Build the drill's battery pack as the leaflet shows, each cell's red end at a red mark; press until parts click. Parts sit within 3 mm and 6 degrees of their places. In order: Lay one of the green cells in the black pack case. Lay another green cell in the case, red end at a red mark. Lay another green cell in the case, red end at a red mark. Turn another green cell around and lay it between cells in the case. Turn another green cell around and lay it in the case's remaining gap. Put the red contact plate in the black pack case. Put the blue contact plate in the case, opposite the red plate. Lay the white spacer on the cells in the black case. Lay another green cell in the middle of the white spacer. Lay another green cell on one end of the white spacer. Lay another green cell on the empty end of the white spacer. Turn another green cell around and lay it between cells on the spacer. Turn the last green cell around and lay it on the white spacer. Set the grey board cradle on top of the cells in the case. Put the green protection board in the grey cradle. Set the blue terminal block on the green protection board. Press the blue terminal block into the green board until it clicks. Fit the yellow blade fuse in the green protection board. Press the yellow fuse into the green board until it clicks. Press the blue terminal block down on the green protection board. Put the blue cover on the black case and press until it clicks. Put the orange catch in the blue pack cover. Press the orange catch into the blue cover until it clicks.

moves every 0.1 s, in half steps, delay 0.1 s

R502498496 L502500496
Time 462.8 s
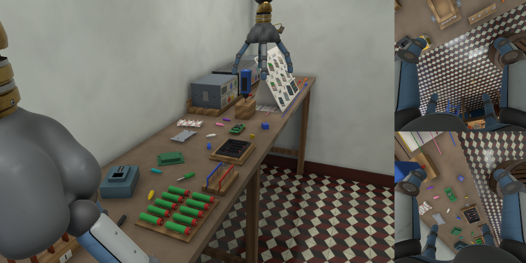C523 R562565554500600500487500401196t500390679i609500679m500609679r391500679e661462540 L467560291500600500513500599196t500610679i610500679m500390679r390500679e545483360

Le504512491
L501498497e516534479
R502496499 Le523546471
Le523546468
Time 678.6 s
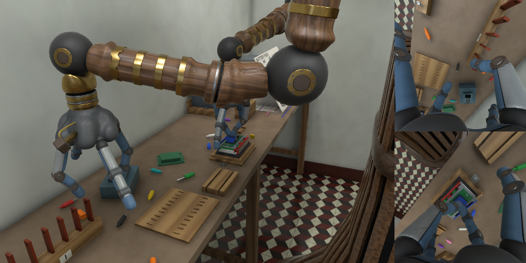C523 R525607496500600500412500547000t500493678i616500677m500505678r385500677e598505563 L441591396500600501424500435071t500545679i646500658m500455679r356500660e544534386

hold
hold
hold
hold
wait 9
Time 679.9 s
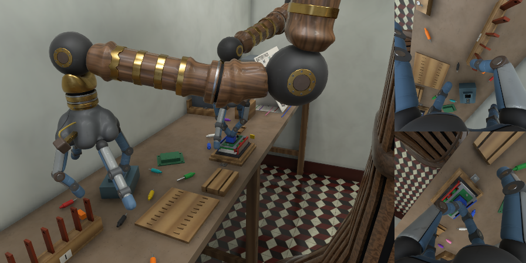C523 R525607496500600500412500547000t500493678i616500677m500505678r385500677e598505563 L441591396500600501424500435071t500545679i646500658m500455679r356500660e544534386

hold
hold
hold
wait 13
R505520504
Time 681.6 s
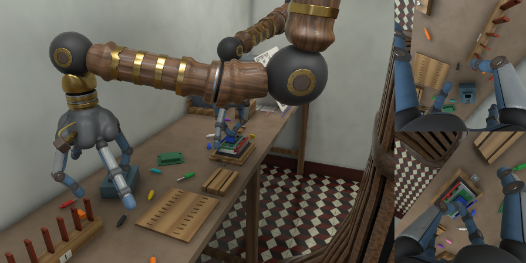C523 R525607496500600500412500547000t500493678i616500677m500505678r385500677e598505563 L441591396500600501424500435071t500545679i646500658m500455679r356500660e544534386

R506504505500498500500t500532475m500455458
R514478514500488500500t500523482i508500496m500466471r492500496
R524454528500472500500t500504494i517500491m500491490r483500491
R539456550500448500500t500491500i525500484m500511500r477500486e495420571
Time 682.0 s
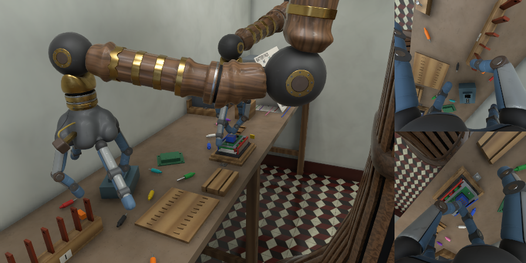C523 R526603498500600500409500541000t500492678i619500675m500505678r381500675e598504565 L441591396500600501424500435071t500545679i646500658m500455679r356500660e544534386

R553478570500424500500t500490501i517500489m500513501r482500489e491398583
R556494577500412500500i514500490r486500490e485390578
R552502575498410499500i508500494r490500492
R549510572500410497500i505500495r494500495
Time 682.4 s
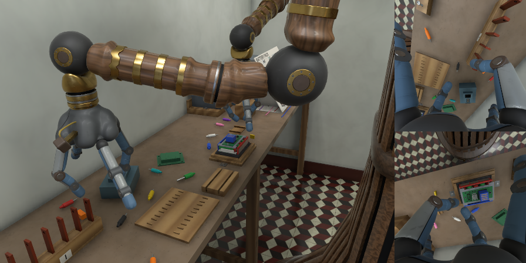C523 R537599513499600500401499484015t500482679i643500660m500516678r359500661e597483582 L441590396500600501424500435071t500545679i646500658m500455679r356500660e544534386

R549518566501410498500
R542528556500420500500i503500497
R536538548498432499500i503500497e498478509
R528546536500444497500i503500497e537522499
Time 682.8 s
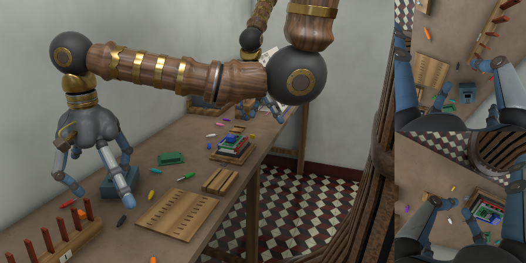C523 R546604527499600500431499428017t500482679i642500661m500518678r354500657e591464590 L441591396500600501424500435071t500545679i646500658m500455679r356500660e544534386

R519550524501454498500i503500497e547546490
R511544512502468501500i503500497e536546485
R506530505502482501500i503500497e519532487
R503516500500492500500e506518492
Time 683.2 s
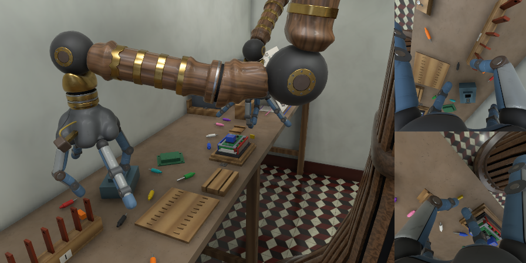C523 R550614532500600500456500410017t500482679i640500663m500518678r354500657e600471589 L441590396500600501424500435071t500545679i646500658m500455679r356500660e544534386

R500506497i503500497e501508496
Ri503500497
hold
Ri505500496
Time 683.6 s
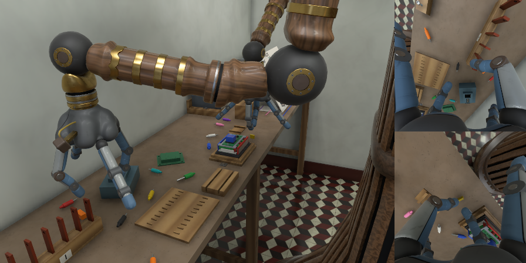C523 R550615532500600499458499409017t500482679i637500665m500518678r354500657e601473588 L441591396500600501424500435071t500545679i646500658m500455679r356500660e544534386

Ri506500495
hold
Ri505500496
Ri505500496
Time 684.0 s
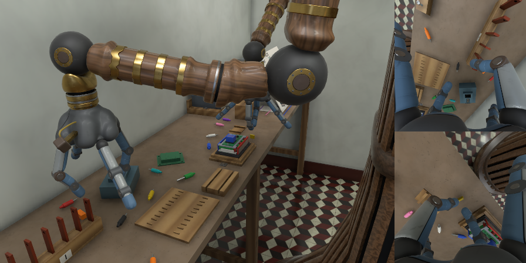C523 R550615532500600499458499409017t500482679i640500663m500518678r354500657e601473588 L441591396500600501424500435071t500545679i646500658m500455679r356500660e544534386

Ri505500496
R501504498502498501500i503500497
R501512496502496501500e498514493
R501522496500496500500e502522488
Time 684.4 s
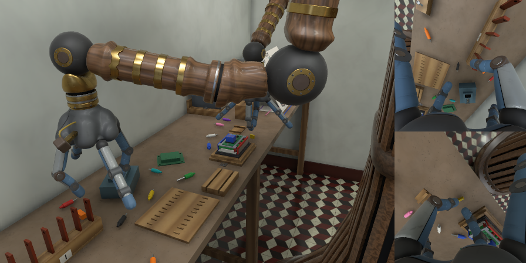C523 R550616532500600500459500409017t500482679i645500659m500518678r354500657e601474588 L441591396500600501424500435071t500545679i646500658m500455679r356500660e544534386

R501530496501496498500e503528484
R501530498501496498500e503528484
R501526498e503524487
R501520498e506520489
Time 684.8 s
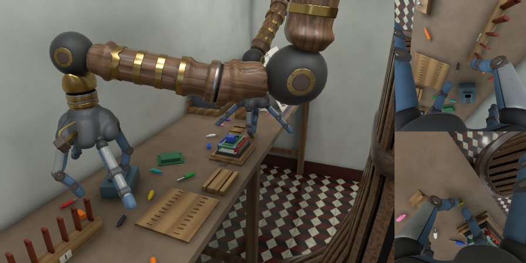C523 R550622532501600500461500408017t500482679i646500658m500518678r354500657e602479585 L441591396500600501424500435071t500545679i646500658m500455679r356500660e544534386

R501514498502500501500e513518490
R503508497e514516493
Re508508496
hold
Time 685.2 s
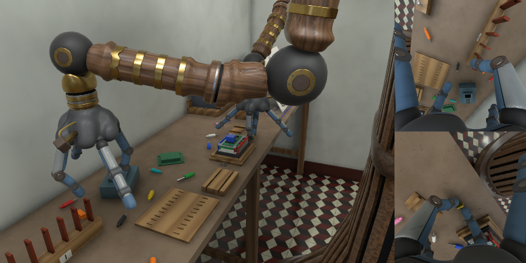C523 R550625532500600500462501408017t500482679i646500658m500518678r354500657e604483583 L441591396500600501424500435071t500545679i646500658m500455679r356500660e544534386

hold
Rt500505500m500496500
hold
Rt500505500m500496500
Rt500505500m500495500
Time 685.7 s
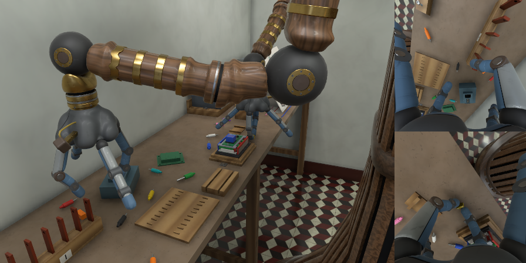C523 R550625532500600501462501408011t500485679i646500658m500516679r354500657e605483583 L441591396500600501424500435071t500545679i646500658m500455679r356500660e544534386

Rt500505500m500495500
Rt500505500m500495500
Rt500501500m500499500
Rt500505497i498500502m500492495r501500501
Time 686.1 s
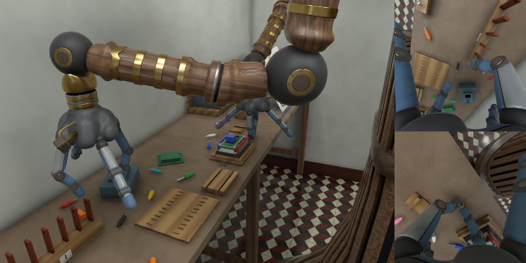C523 R550625532500600501462501408003t500490679i646500658m500512680r354500657e605483583 L441591396500600501424500435071t500545679i646500658m500455679r356500660e544534386

Rt500510493i492500506m500484490r505500504
Rt500514491m500479486r509500508
Ri492500506
Ri492500506r508500506
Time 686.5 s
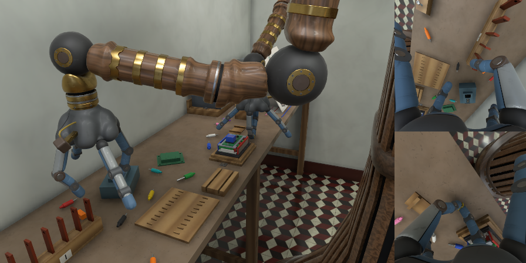C523 R550625532500600501462501408000t500491678i639500663m500510678r358500661e605483583 L441591396500600501424500435071t500545679i646500658m500455679r356500660e544534386

Rt500513492i492500505r508500506
Ri492500505r508500506
Ri492500505r508500505
R501492498i492500505r505500503e507500501
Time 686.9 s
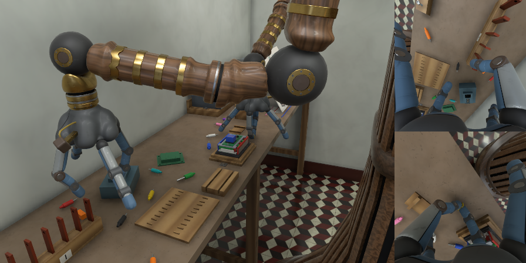C523 R550625532500600501462501408000t500491678i630500669m500510678r367500669e605483583 L441591396500600501424500435071t500545679i646500658m500455679r356500660e544534386

R501478498i492500504r502500501e526504500
R503462497500518500500i491500504r504500502e554510498
R505446494500556500500i492500504
R511446486500586500500
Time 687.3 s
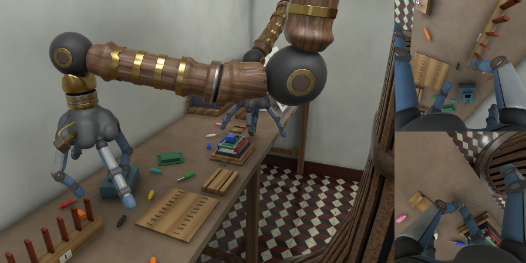C523 R550621532500600501457501410000t500491678i620500674m500510678r373500672e612484583 L441591396500600501424500435071t500545679i646500658m500455679r356500660e544534386

R519464480500596500500r505500502
R523490475502596501500
R521518478502592501500r505500502
R514532483500580500500r505500502
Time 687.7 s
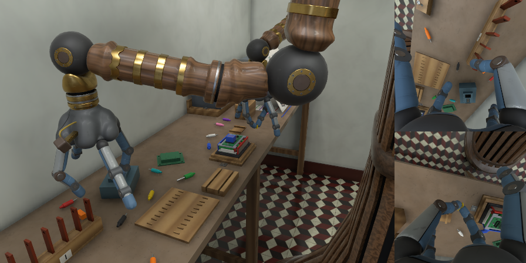C523 R553613529500600500414500450000t500491678i616500677m500510678r378500675e633494574 L441591396500600501424500435071t500545679i646500658m500455679r356500660e544534386

R509536489501566498500e529546443
R505532494501548498500e512532461
R503524497500530500500
R501518498502518501500
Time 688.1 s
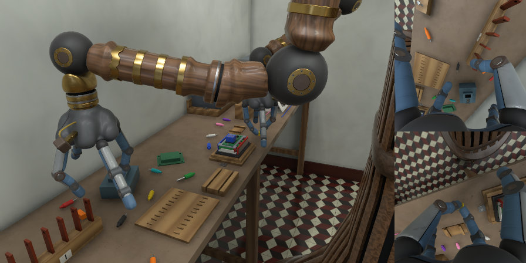C523 R556620526501600500400501505000t500491678i615500677m500510678r384500677e642505561 L441591396500600501424500435071t500545679i646500658m500455679r356500660e544534386

R501516498
R501514498
R501512498
R501508498t500508496m500489494
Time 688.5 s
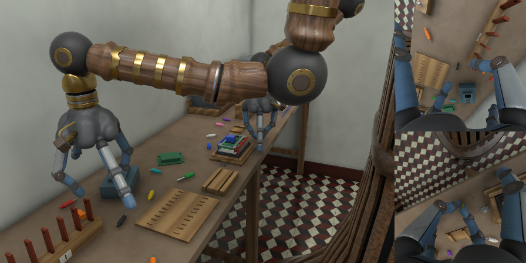C523 R556624526501600501401501516000t500491678i615500677m500510678r384500677e642507558 L441591396500600501424500435071t500545679i646500658m500455679r356500660e544534386

Rt500501500m500499500
Rt500499500m500501500
Rt500498500m500502500
Rt500498499m500502499
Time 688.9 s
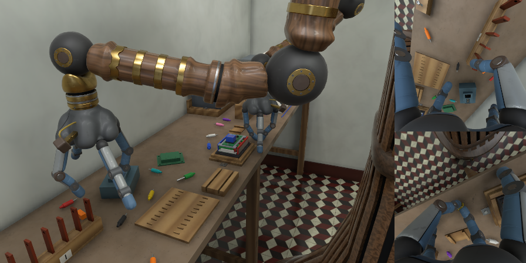C523 R556625526501600501401500516002t500490679i615500677m500511679r384500677e642508558 L441591396500600501424500435071t500545679i646500658m500455679r356500660e544534386

Rt500497499m500502499
Rt500493500i511500494m500506500r489500494
Ri517500491r483500491
Ri517500490r483500490
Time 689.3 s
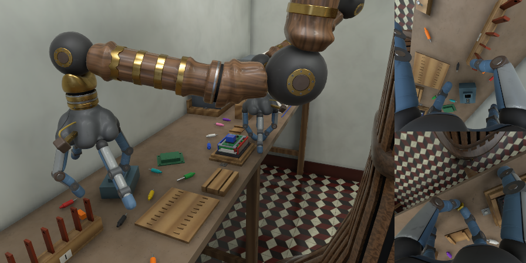C523 R556626526501600501401500516008t500486678i617500676m500514678r383500676e642508558 L441591396500600501424500435071t500545679i646500658m500455679r356500660e544534386

Ri516500490r484500490
Ri513500490r487500490
Ri511500492r489500492
Ri508500494r493500494
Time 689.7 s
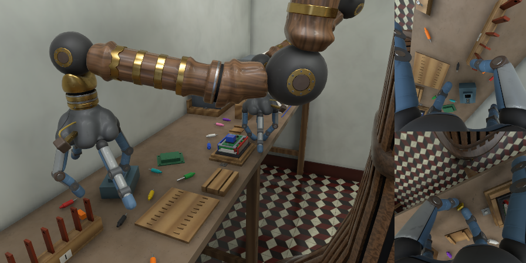C523 R556626526501600501401500516017t500482679i638500664m500518679r361500664e642508558 L441591396500600501424500435071t500545679i646500658m500455679r356500660e544534386

hold
hold
R501486498r496500497
R501472498500496500500t500497500m500503500
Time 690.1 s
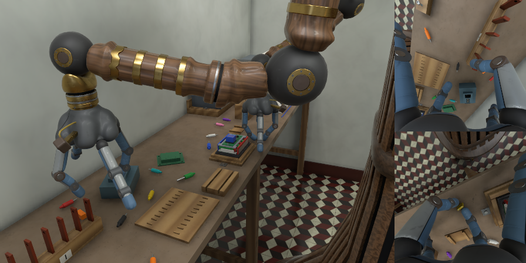C523 R556625526501600501401500516017t500482679i645500658m500518679r358500661e642508558 L441591396500600501424500435071t500545679i646500658m500455679r356500660e544534386

R500468500500474500500t500493500m500506500r496500496
R501472498500448500500t500494500r499500499
R501480498498426499500i501500499
R501486498498414499500
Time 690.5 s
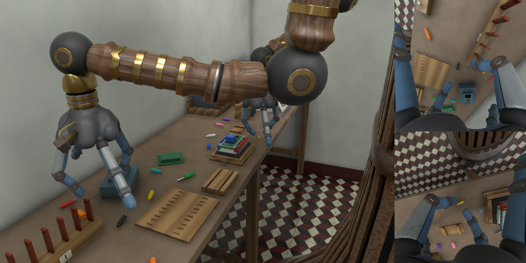C523 R556619526500600501401500488028t500476679i645500658m500523678r354500657e640502565 L441591396500600501424500435071t500545679i646500658m500455679r356500660e544534386

R500490500500410500500
R501490498500410500500
R501490498498414499500e418442549
R501490498498420499500i502500498e424446538
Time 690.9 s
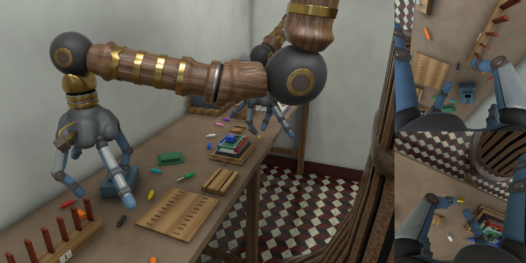C523 R556617526500600501431501428029t500475679i645500659m500524679r354500657e623489579 L441591396500600500424500435071t500545679i646500658m500455679r356500660e544534386

R501490498500432500500e447462523
R503492500500448500500e478482511
R503494500500466500500e496494505
R501496498500480500500e499498502
